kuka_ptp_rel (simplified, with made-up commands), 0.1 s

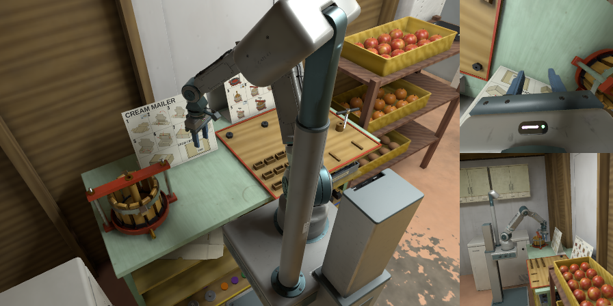R joints 21 38 45 106 -34 51 9, 542 105 198, 0 0 -100, -52 86 0, 49. Torso joints 562. Base. Camera -379 450 1005, 66 -33 -67, -49 -87 -5

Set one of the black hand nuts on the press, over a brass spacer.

PTP_REL {A1 2.25, A2 2.26, A3 -0.14, A4 -1.80, A5 -1.43, A6 0.05, A7 -6.43}
